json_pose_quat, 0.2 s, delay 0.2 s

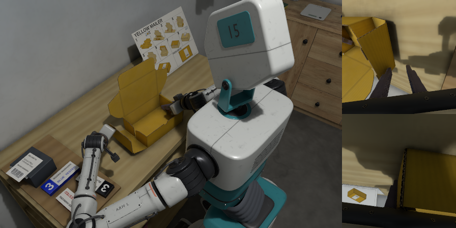R 521 -158 25, 77 -1 -63, 1 100 0, 9. L 527 190 72, 52 -48 -70, 0 82 -57, 44. Base. Camera -229 599 1025, 49 -52 -70, -73 -69 0
{"right": {"position": [0.521, -0.158, 0.025], "rotation": [0.428, 0.005, 0.904, -0.003], "gripper": 0.009}, "left": {"position": [0.527, 0.190, 0.072], "rotation": [0.259, -0.080, 0.919, -0.286], "gripper": 0.044}, "base": [0.000, 0.000, 0.000]}

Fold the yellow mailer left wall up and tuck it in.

{"right": {"position": [0.522, -0.159, 0.021], "rotation": [0.440, 0.006, 0.898, -0.004], "gripper": 0.000}, "left": {"position": [0.525, 0.140, 0.106], "rotation": [0.344, -0.084, 0.908, -0.225], "gripper": 0.058}}
